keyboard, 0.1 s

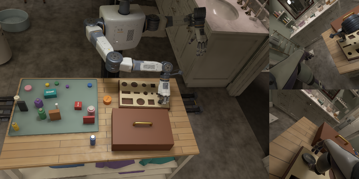R 358 1081 809, 3 100 -2, 6 -2 -100, 39, tips 16 20 124, 24 75 126, 6 74 125, -10 41 59, -22 40 52. L 533 854 1085, 0 100 0, -34 0 94, 96, tips 15 12 123, 21 -106 124, 4 -106 125, -13 -107 122, -28 -104 102. Base. Camera 1153, 12 77 62, 99 -15 0

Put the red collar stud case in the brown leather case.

R> a20 r5 s3 z15 ring 0 1 2 little 0 -1 1
